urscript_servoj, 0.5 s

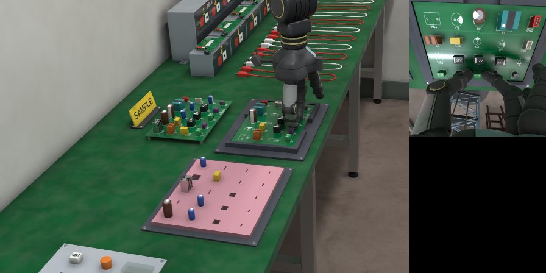R joints -17 32 -21 132 33 21 48, 532 -7 28, 0 0 -100, 18 -98 0, 20, tips 0 -23 176, 30 117 163, 0 20 179, -30 118 163. Torso joints 474. Camera -110 1329 736, 50 -74 -45, -85 -52 -9
servoj([-0.2986, 0.5606, -0.3600, 2.3021, 0.5713, 0.3601, 0.8373])
rq_move(222)
set_thumb([0.000, -0.023, 0.176])
set_index([0.030, 0.117, 0.163])
set_middle([0.000, 0.020, 0.179])
set_ring([-0.030, 0.118, 0.163])
set_torso([0.474])

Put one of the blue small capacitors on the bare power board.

servoj([-0.3286, 0.5357, -0.3869, 2.3044, 0.5478, 0.3848, 0.8572])
rq_move(221)
set_thumb([0.000, -0.024, 0.176])
set_index([0.030, 0.124, 0.157])
set_middle([0.000, 0.020, 0.178])
set_ring([-0.030, 0.125, 0.157])
